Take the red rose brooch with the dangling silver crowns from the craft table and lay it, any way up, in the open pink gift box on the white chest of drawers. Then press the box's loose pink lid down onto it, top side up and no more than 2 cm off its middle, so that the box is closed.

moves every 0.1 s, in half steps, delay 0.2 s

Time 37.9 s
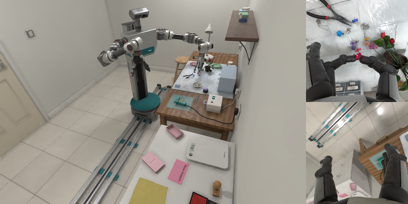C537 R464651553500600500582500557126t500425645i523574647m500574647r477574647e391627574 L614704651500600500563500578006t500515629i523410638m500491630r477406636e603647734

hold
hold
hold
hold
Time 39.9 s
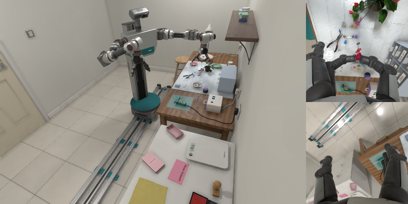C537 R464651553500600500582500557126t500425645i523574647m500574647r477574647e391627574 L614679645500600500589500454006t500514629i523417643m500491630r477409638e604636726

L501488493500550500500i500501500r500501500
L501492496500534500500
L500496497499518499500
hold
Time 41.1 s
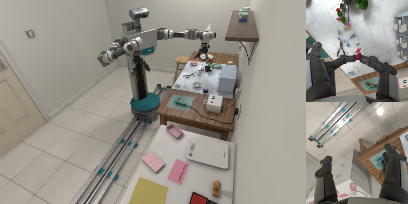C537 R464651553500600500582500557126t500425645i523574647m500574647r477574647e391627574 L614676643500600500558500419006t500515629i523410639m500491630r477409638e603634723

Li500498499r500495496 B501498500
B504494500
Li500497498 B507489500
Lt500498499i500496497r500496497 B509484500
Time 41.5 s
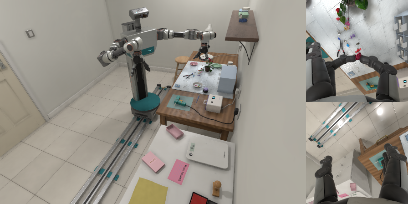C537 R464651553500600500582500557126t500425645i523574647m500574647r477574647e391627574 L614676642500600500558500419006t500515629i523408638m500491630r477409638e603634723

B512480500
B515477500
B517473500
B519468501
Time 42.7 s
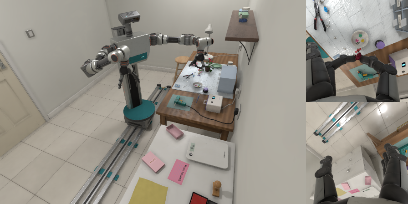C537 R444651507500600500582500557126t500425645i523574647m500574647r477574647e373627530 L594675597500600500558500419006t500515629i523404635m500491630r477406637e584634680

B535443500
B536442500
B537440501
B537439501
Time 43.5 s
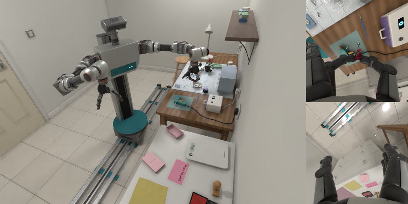C537 R420651450500600500582500558126t500425645i523574647m500574647r477574647e349627474 L570675541500600500559500419006t500515629i523404635m500491630r477406637e560634625

B537439500
B537440500
B536441500
B534443501
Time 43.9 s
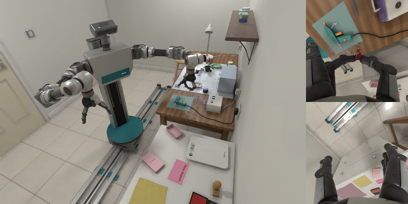C537 R407651421500600500582500558126t500425645i523574647m500574647r477574647e336627444 L557675511500600500559500419006t500515629i523404635m500491630r477406637e547634595

B533445501
B532447500
B531449500
B530451500
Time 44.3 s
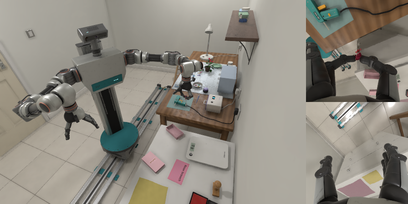C537 R397651397500600500582500558126t500425645i523574647m500574647r477574647e324627417 L546676487500600500559500419006t500515629i523404635m500491630r477406637e535634568

B528454501
B525458501
B523461500
B521465500
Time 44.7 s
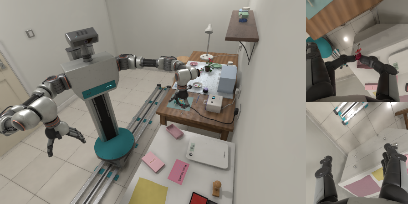C537 R386651370500600500581500558126t500425645i523574647m500574647r477574647e314627393 L535676461500600500559500419006t500515629i523404635m500491630r477406637e525634544

B519468500
B517472500
B515476500
B512481500
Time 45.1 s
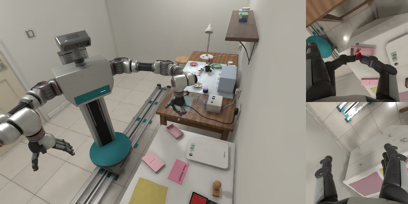C537 R379651354500600500581500558126t500425645i523574647m500574647r477574647e306627376 L528676445500600500559500419006t500515629i523404635m500491630r477406637e517634527

B509485500
B506489500
B504493500
hold
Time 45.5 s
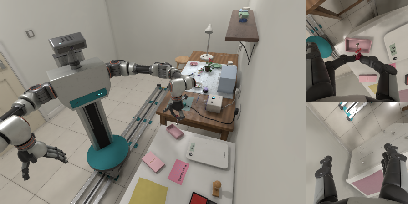C537 R375651346500600500581500558126t500425645i523574647m500574647r477574647e302627366 L524676436500600500559500419006t500515629i523404635m500491630r477406637e513634518

L501500501
hold
hold
hold
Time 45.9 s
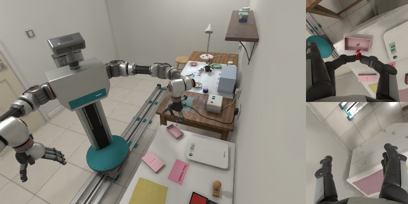C537 R374651344500600500581500558126t500425645i523574647m500574647r477574647e301627364 L524676435500600500559500419006t500515629i523404635m500491630r477406637e512634516

hold
hold
hold
hold
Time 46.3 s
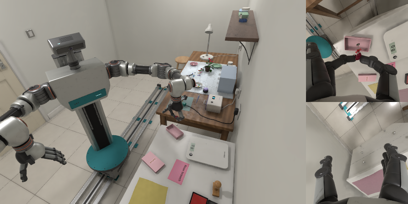C537 R374651345500600500581500558126t500425645i523574647m500574647r477574647e302627365 L524675435500600500559500419006t500515629i523404635m500491630r477406637e512634516

hold
hold
hold
hold
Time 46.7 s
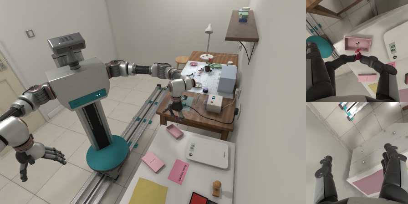C537 R374651345500600500581500558126t500425645i523574647m500574647r477574647e301627364 L524675435500600500559500419006t500515629i523404635m500491630r477406637e512634516

L501508493
L501518482
L502532469500502500500
L506540462500504500500
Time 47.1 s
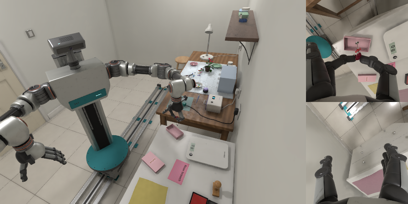C537 R374651345500600500581500558126t500425645i523574647m500574647r477574647e302627364 L524677434500600500559500419006t500515629i523404635m500491630r477406637e512634515

L507540469
L506538481
L504536493
L499534501
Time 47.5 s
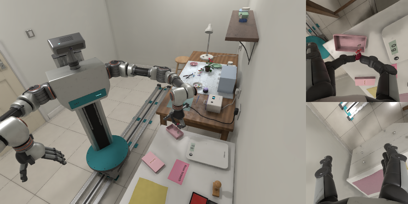C537 R374651344500600500581500558126t500425645i523574647m500574647r477574647e302627364 L525685427500600501557501418006t500515629i523404635m500491630r477406637e510637508

L489534509
L482536519
L481534520
L481534518
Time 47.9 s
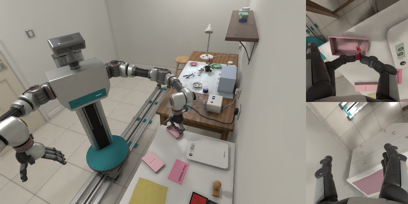C537 R374651345500600500581500558126t500425645i523574647m500574647r477574647e301627364 L524693428500600500557500418006t500515629i523404635m500491630r477406637e510641509

L485530513
L490526507
L494522503
L499518501
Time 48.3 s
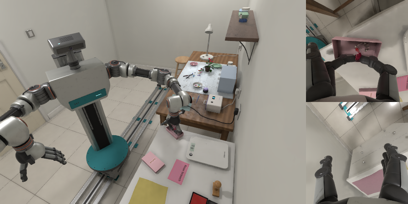C537 R374651345500600500581500558126t500425645i523574647m500574647r477574647e301627364 L520700432500600500557500418006t500515629i523404635m500491630r477406637e511645514

L500510500
hold
hold
L500500500
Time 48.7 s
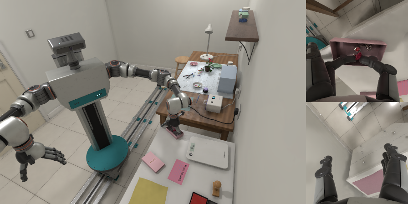C537 R374651345500600500581500558126t500425645i523574647m500574647r477574647e301627364 L520703432500600500557500418005t500514629i523404635m500492630r477406637e511646514

hold
hold
hold
hold
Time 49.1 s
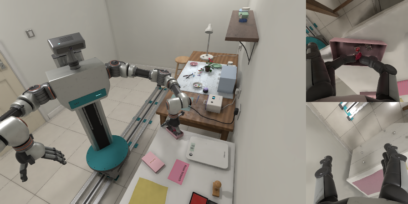C537 R374651345500600500581500558126t500425645i523574647m500574647r477574647e301627364 L520703432500600500558500418005t500514629i523404635m500492630r477406637e511646514

hold
Lt500499500m500502499r500499499
Lt500500499m500501500r500499500
Lt500501500m500499500
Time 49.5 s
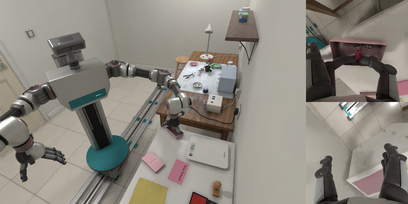C537 R374651345500600500581500558126t500425645i523574647m500574647r477574647e301627364 L520703432500600500558500418005t500514629i523404635m500492630r477406637e511646514

Lt500502500m500498500r500499499
Lt500503500m500497500
Lt500504500m500496500r500501501
Lt500508500i500497497m500490500r500495496
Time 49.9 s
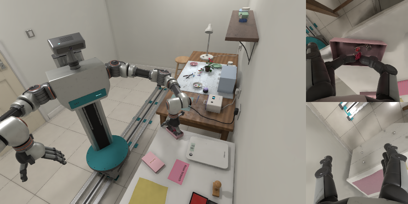C537 R374651345500600500581500558126t500425645i523574647m500574647r477574647e301627364 L520703432500600500558500418008t500516629i523404635m500491630r477407637e511646514

Lt500506500i500495496m500490500r500493495
Lt500504500r500493494
Li500494494r500495496
Li500496496r500497497
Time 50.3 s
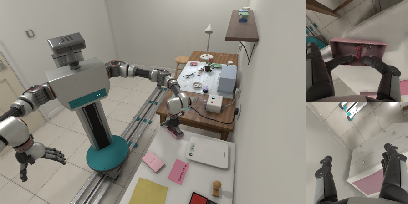C537 R374651345500600500581500558126t500425645i523574647m500574647r477574647e301627364 L520703432500600500558500418023t500522629i523403634m500481630r477401633e511646514

Li500497497r500496496
L499494501i500496496
L499480501i500496496r500496496
L500464500r500496496
L503450500
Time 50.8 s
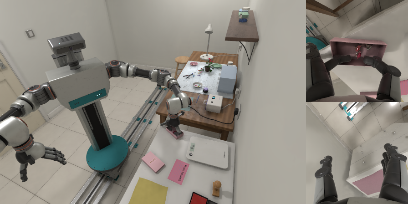C537 R374651345500600500581500558126t500425645i523574647m500574647r477574647e301627364 L520703432500600500557500418026t500523629i523401632m500479630r477401632e511646515

L504434501
L509422503
L509430503i500496496
L507452501
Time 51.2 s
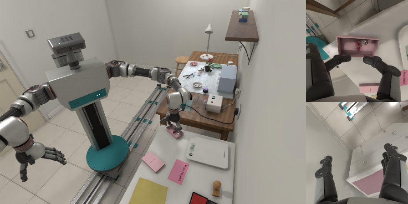C537 R374651345500600500581500558126t500425645i523574647m500574647r477574647e301627364 L520692432500600500557500418027t500523629i523401633m500479630r477401632e511642514

L503474500
L501488499
Li500496496
hold
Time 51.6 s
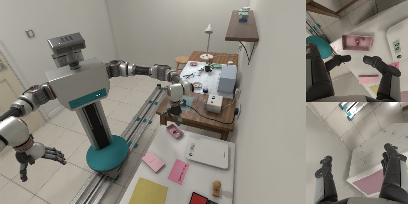C537 R374651345500600500581500558126t500425645i523574647m500574647r477574647e301627364 L522680433500600500558500418027t500523629i523402633m500479630r477401632e512637514

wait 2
Lt500502503i500497498m500498503r500497498
Lt500512511i500503502m500487511r500504503
Lt500530518i500510507m500468517r500511508
Lt500541515i500518512m500459514r500520513
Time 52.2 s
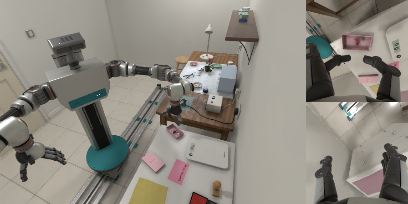C537 R374651345500600500581500558126t500425645i523574647m500574647r477574647e301627364 L522680432500600500558500418029t500524630i523401633m500478632r477400631e511636514

Lt500541506i500520511m500464506r500520511
Lt500527500i500516508m500480500r500516508
Lt500515497m500489498
Lm500493498
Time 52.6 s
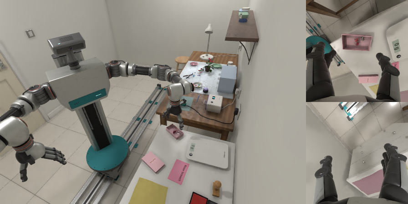C537 R374651345500600500581500558126t500425645i523574647m500574647r477574647e301627364 L522680432500600500558500418114t500566647i523420645m500435648r477420644e511636514

Lm500495499
L496500496
L490502485500498500500
L478506468
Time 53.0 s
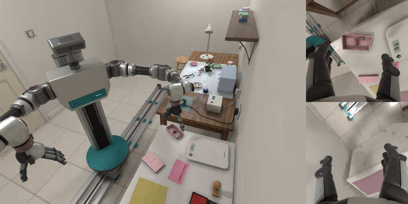C537 R374651345500600500581500558126t500425645i523574647m500574647r477574647e301627364 L522680432500600500558500418126t500574645i523426647m500426646r477425647e511636514

L464510447500496500500
L452514431500494500500
L446514420500494500500
L443514417500494500500
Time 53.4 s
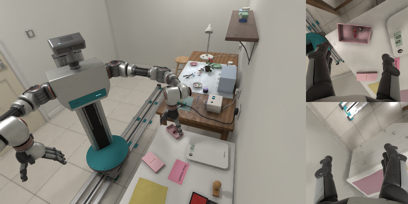C537 R374651345500600500581500558126t500425645i523574647m500574647r477574647e302627364 L515682423500600500560500420126t500576645i523426647m500425646r477425647e510637507

L442514416500492500500
L442514416499492499500
L442514416499494499500
L445516421499494499500
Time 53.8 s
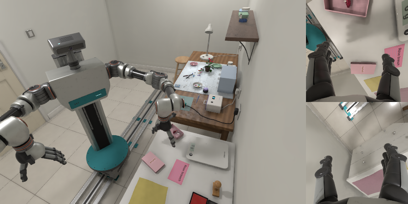C537 R374651345500600500581500558126t500425645i523574647m500574647r477574647e302627364 L503685405499600501564501423126t500576645i523426647m500426646r477425647e502638489

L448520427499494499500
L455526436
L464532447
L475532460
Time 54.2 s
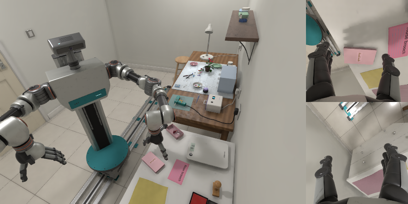C537 R374651345500600500581500558126t500425645i523574647m500574647r477574647e302627364 L492688390500600501567501426126t500576645i523426647m500426646r477425647e491638472

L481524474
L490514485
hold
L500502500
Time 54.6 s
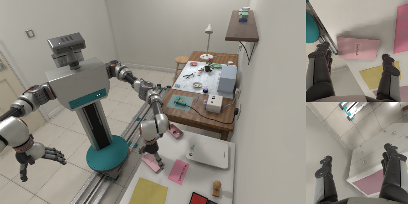C537 R374651345500600500581500558126t500425645i523574647m500574647r477574647e302627364 L485695380500600501567500426126t500576645i523426647m500426646r477425647e482640463

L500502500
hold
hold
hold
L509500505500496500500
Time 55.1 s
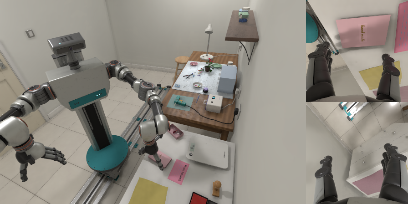C537 R374651345500600500581500558126t500425645i523574647m500574647r477574647e302627364 L485696379500600500567500426126t500576645i523426647m500426646r477425647e481640462

L519502509500492500500
L527504515500488500500
L535506519500486500500
L538508521500486500500
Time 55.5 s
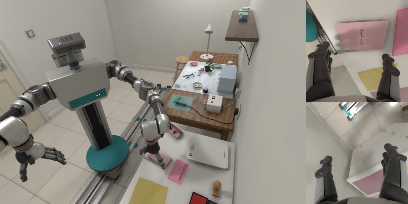C537 R374651345500600500581500558126t500425645i523574647m500574647r477574647e301627364 L488696381500600500570500429126t500576645i523426647m500426646r477425647e482640463

L535508519500488500500
L524514512500492500500
L510520504500496500500
L501520501
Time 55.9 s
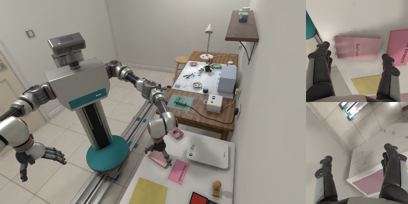C537 R374651345500600500581500558126t500425645i523574647m500574647r477574647e301627364 L495698385500600500577500436126t500576645i523426647m500426646r477425647e486641467

L500516500
L500510500
hold
L500502500
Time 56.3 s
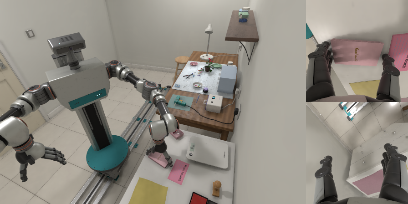C537 R374651345500600500581500558126t500425645i523574647m500574647r477574647e301627364 L496702385500600500578500437126t500576645i523426647m500426646r477425647e486643468

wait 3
Lt500494500i500505500m500505500r500506500
hold
Lm500505500
Lt500496500i500504500m500505500r500504500
Lt500497500i500504500m500505500r500505500
Lt500497500i500504500m500505500
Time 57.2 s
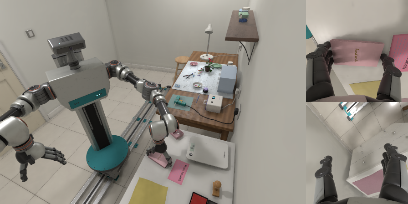C537 R374651345500600500581500558126t500425645i523574647m500574647r477574647e301627364 L496702385500600500578500437123t500571645i523430647m500430647r477431647e486643468

Lt500502500i500504500m500499500r500505500
Li500504500m500499500r500499500
Li500504500
Lt500497501i500499500m500501500r500501500
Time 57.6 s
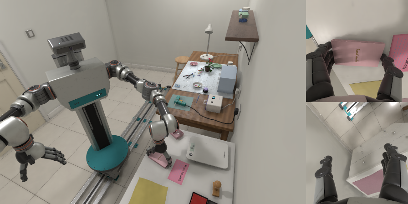C537 R374651345500600500581500558126t500425645i523574647m500574647r477574647e301627364 L496702385500600500578500437118t500569645i523434647m500434646r477435647e486643468

Lt500490502i500502501m500504501r500505501
Lt500483504i500506502m500508502r500509502
Lt500480503i500511502m500510502r500511502
Lt500482503i500511502
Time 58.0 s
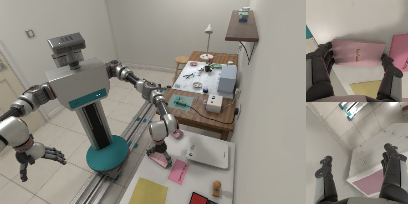C537 R374651345500600500581500558126t500425645i523574647m500574647r477574647e301627364 L496702385500600500578500437118t500570645i523435647m500434647r477435647e486643468

Li500511502r500512502
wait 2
L500490500
L500476503
L503460508
L508448515
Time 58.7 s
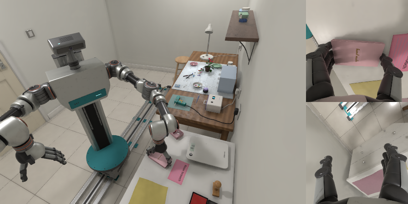C537 R374651345500600500581500558126t500425645i523574647m500574647r477574647e301627364 L496701385500600500578500437114t500567645i523436647m500436647r477436647e486643468

L520454535500504500500
L532468557500510500500
L542482575500514503500
L545490583500514503500
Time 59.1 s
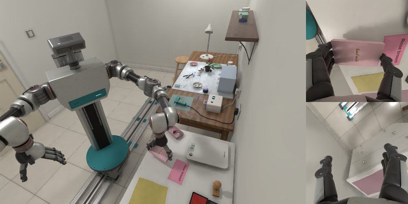C537 R374651345500600500581500558126t500425645i523574647m500574647r477574647e301627364 L498692390501600500577499436114t500567645i523436647m500436647r477436647e491639472

L547492585501514501500
L547492585501514501500
L547492585501514501500
L545490583501514501500
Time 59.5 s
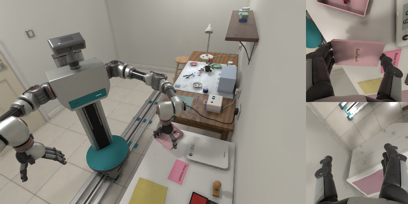C537 R374651345500600500581500558126t500425645i523574647m500574647r477574647e301627364 L508688407500600499569499428114t500567645i523436647m500436647r477436647e503639490

L541490576501514501500
L536494567500512500500
L526496546500508500500
L515498525503504500500
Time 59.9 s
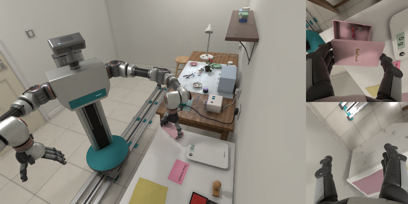C537 R374651345500600500581500558126t500425645i523574647m500574647r477574647e301627364 L518686425500600500561500421114t500567645i523436647m500436647r477436647e510639508

L506498511503502500500
hold
L501500501
hold
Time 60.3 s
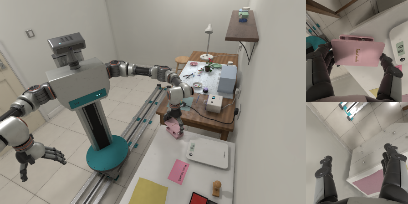C537 R374651345500600500581500558126t500425645i523574647m500574647r477574647e301627364 L522686432500600500558500418114t500567645i523436647m500436647r477436647e511638514

hold
hold
L500510500
L499522501
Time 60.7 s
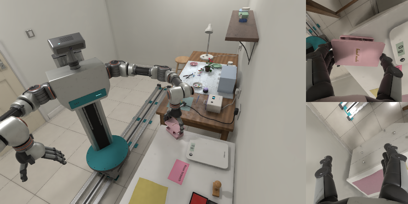C537 R374651345500600500581500558126t500425645i523574647m500574647r477574647e301627364 L522686433500600500558500418114t500567645i523436647m500436647r477436647e511638514

L500532503
L500538503
L500532503500502500500
L500522500
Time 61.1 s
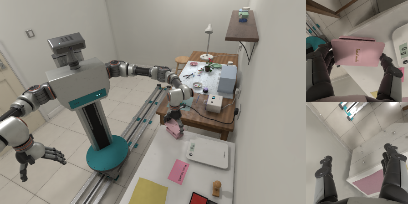C537 R374651345500600500581500558126t500425645i523574647m500574647r477574647e301627364 L522690433500600500558500418114t500567645i523436647m500436647r477436647e511640515

L500516500
L500516500
L500516500
L500516500
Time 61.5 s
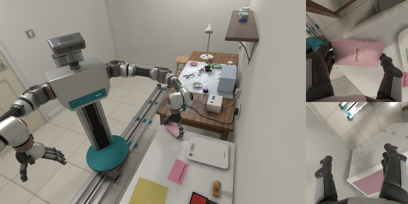C537 R374651345500600500581500558126t500425645i523574647m500574647r477574647e301627364 L522695433500600500557500418114t500567645i523436647m500436647r477436647e511643515

L500516500
L500514500
hold
hold
